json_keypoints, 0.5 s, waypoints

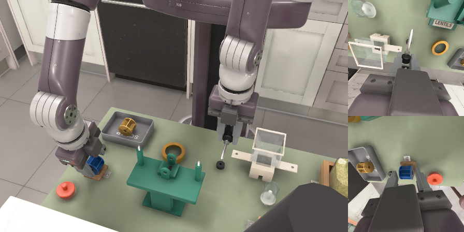R 508 -195 44, -26 0 -96, 96 0 -26, 48. L 381 98 101, -1 0 -100, -1 -100 0, 23. Base. Camera 902 146 647, -69 -24 -69, -32 95 -1
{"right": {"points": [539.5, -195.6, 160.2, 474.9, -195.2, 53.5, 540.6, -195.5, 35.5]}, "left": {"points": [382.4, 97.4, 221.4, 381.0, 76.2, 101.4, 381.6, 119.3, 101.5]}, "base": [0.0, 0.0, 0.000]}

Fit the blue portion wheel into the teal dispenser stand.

{"right": {"points": [508.5, -196.2, 171.6, 472.0, -195.6, 52.4, 540.1, -195.9, 50.9]}, "left": {"points": [382.5, 97.5, 221.6, 381.1, 87.7, 101.5, 381.4, 107.7, 101.6]}, "base": [0.1, 0.0, 0.000]}
